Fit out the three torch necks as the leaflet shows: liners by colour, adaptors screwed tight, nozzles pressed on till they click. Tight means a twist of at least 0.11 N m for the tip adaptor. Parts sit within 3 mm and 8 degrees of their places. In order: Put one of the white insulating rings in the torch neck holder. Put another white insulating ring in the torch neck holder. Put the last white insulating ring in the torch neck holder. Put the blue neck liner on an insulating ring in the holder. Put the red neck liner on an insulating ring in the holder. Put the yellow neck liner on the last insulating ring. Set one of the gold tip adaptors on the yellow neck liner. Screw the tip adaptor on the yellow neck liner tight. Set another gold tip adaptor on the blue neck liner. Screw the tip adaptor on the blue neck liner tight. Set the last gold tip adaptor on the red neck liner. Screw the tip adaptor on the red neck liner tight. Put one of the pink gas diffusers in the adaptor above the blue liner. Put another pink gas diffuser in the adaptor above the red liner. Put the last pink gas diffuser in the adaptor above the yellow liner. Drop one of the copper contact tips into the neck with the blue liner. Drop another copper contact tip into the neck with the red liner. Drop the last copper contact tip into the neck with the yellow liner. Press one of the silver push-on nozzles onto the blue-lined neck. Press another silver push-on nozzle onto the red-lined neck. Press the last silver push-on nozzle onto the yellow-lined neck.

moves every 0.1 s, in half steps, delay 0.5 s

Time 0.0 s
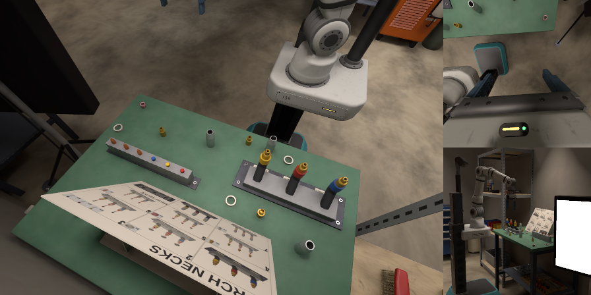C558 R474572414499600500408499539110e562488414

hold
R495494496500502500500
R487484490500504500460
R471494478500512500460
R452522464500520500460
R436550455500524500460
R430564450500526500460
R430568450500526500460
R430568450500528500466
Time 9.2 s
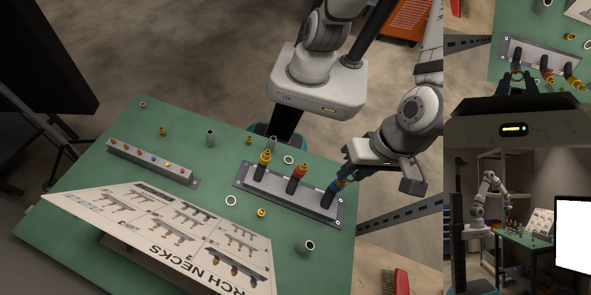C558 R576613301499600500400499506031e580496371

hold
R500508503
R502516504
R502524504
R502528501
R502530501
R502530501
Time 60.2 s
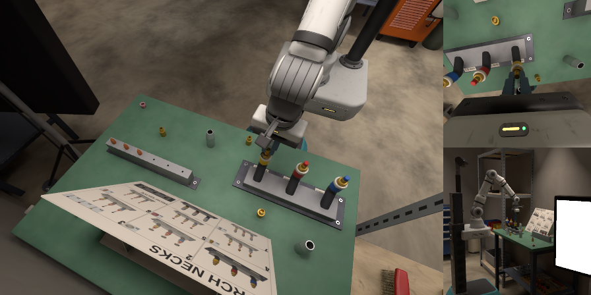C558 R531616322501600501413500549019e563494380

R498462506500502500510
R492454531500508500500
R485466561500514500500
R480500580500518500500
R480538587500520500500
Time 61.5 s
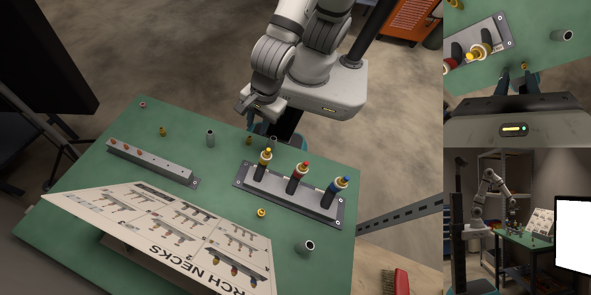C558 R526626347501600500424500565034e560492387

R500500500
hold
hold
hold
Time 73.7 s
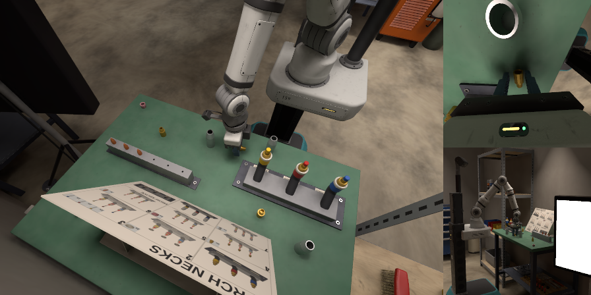C558 R515651345508600498526500597034e537508371

R500500500
hold
hold
hold
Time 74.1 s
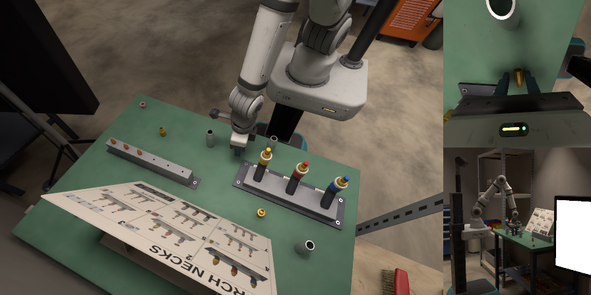C558 R516652345500600500526500597034e539507369

hold
hold
hold
R501480498500500497500
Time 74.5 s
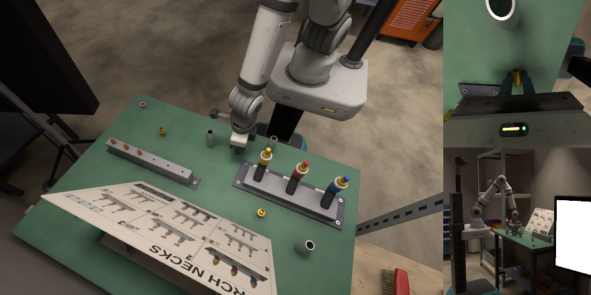C558 R516652345500600500526500597020e539507369

R502460497498500493500
R506444492496500482500
R510440487494500471500
R510444480490498463500
R511452478489498462500
R513456480490500460500
R513458480490500460500
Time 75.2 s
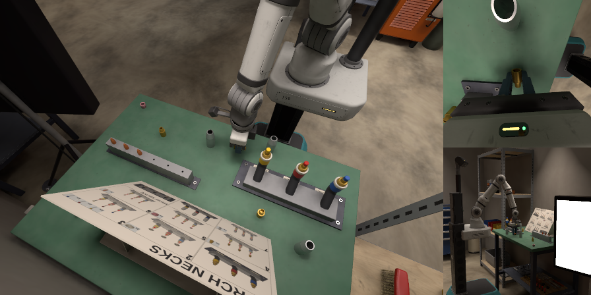C558 R516646345503600499526500597020e542504374

R512458481490500460500
R512458481490500460500
R512456481490500460500
R510456480490500460500
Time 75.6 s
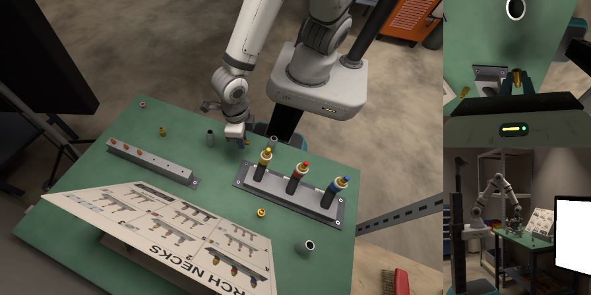C558 R518636341528596493525500597020e540503378

R509456482490500463500
R509456482491498461500
R510454483490498460500
R509454482490500460500
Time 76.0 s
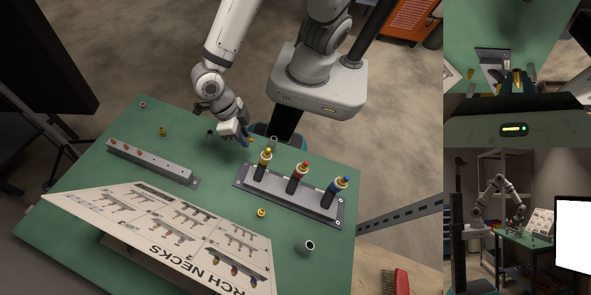C558 R521627336553584486525500597020e534506378

R509456482491500461500
R508458483491500461500
R508462483491500461500
R506466485490500460500
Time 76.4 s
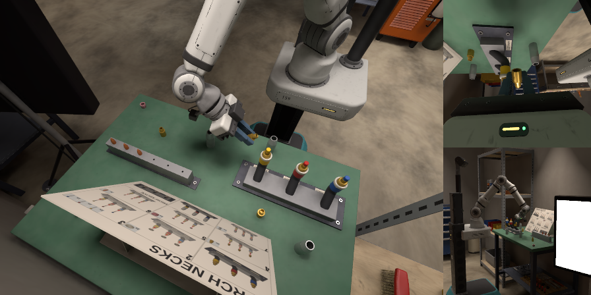C558 R523618333574565482524500597020e528510377

R508476483490500460500
R506488482491500461500
R505496484491500461500
R504502485492500464500
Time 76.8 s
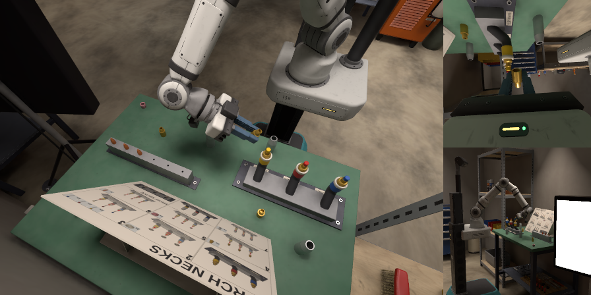C558 R524609329588542478524500597020e522516375

R502514491495500476500
R501524496497500490500
R501518498
hold
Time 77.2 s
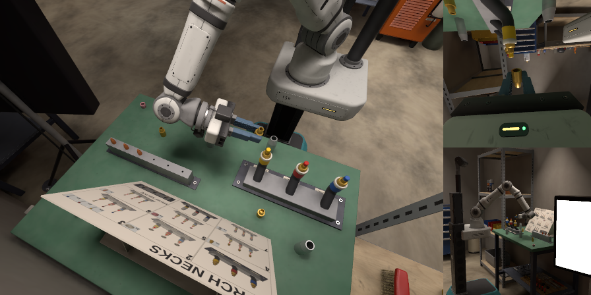C558 R526604325596514476524500597020e516525370

R502500501500500500500
hold
hold
hold
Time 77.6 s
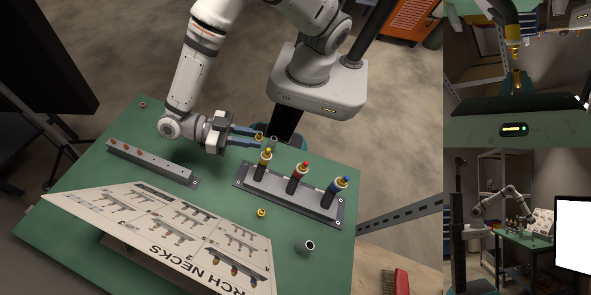C558 R526607323597500476524500597020e512533367

hold
R515500496
R529500492
R538500489
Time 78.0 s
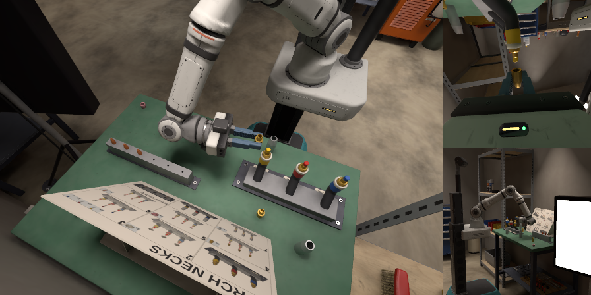C558 R526608323597500476524500597020e512533367

R534500491
R521500496
hold
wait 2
R500502500
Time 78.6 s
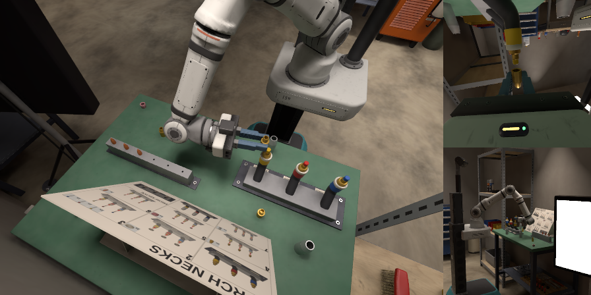C558 R532608322597500476524500597020e515531365

R500506500
R500510500
R502510501
R502510501
R500510500
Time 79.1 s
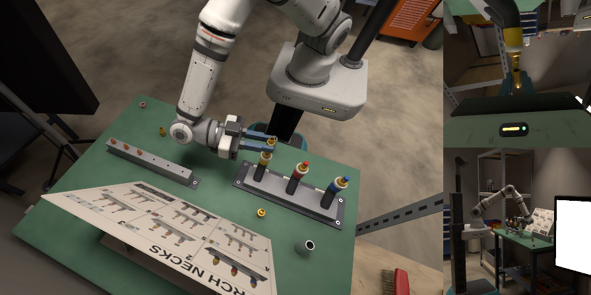C558 R533608321597500476524500597020e515531364

R500510500
R500510500
R502510501
R500510500
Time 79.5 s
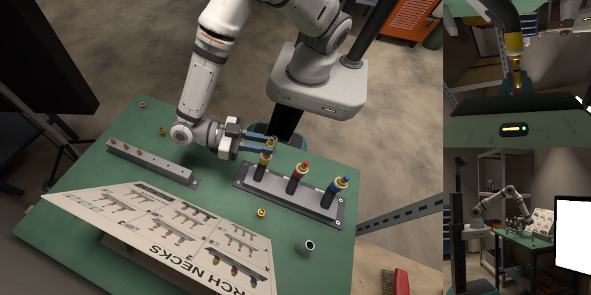C558 R534610321597500476524500597020e515532364

R500510500
R499510502
hold
R500502500
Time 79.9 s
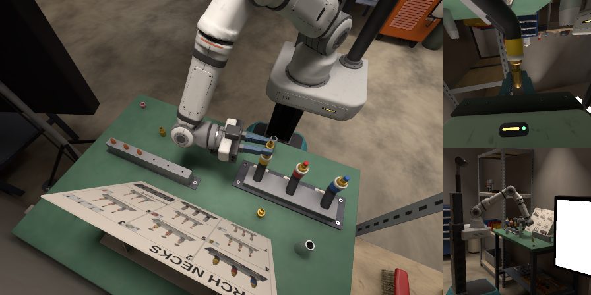C558 R534612321597500476524500597020e514534363

hold
hold
R500500500
hold
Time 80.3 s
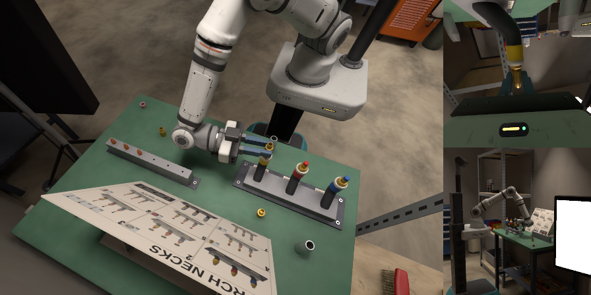C558 R534614321597499476524500597020e513535363

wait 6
R500500500500500500512
hold
hold
hold
hold
hold
R500482500
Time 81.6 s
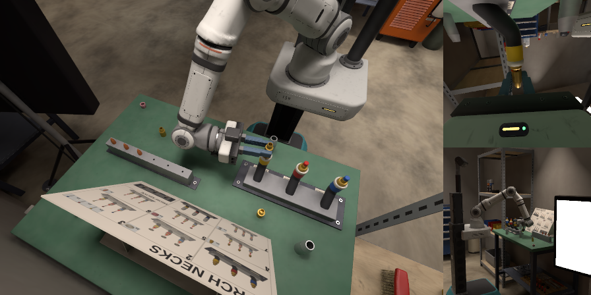C558 R534614321597500476524500597026e513535363

R500462500
R500442500500498500500
R500434503500496503500
R500442503503488510500
R502460507502478517503
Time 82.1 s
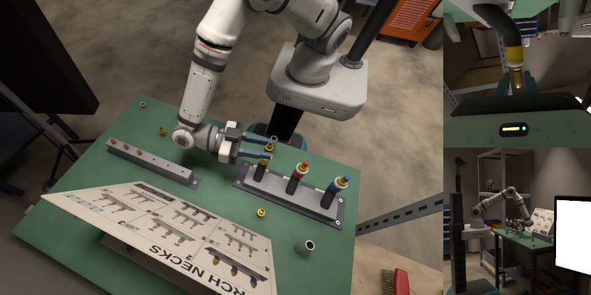C558 R533613321597499476524500597032e514534363

R504480505502470521500
R502492507500468523500
R502500507500468523500
R502502507500470523500
